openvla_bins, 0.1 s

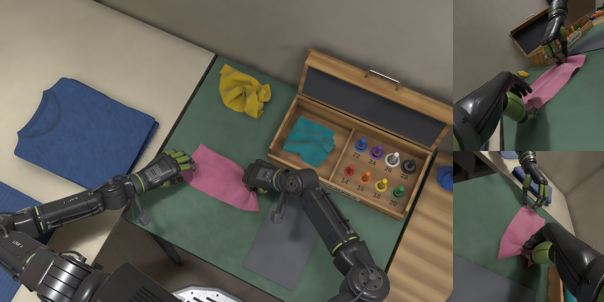R 76 102 1565, -4 30 95, -89 -44 10, 0, tips 16 42 125, 22 53 126, 5 48 125, -13 47 121, -27 49 109. L -115 63 1586, 51 4 86, -65 67 36, 36, tips 15 -21 124, 21 -72 126, 4 -72 125, -12 -73 121, -28 -75 109. Base. Camera 2371, -4 -35 -94

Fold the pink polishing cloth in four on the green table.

129 128 127 128 128 128 0 127 123 132 129 132 130 128 132 129 128 130 128 127 130 128 127 128 127 128 128 128 97 128 128 128 128 128 128 128 128 128 128 128 128 128 128 128 128 128 128
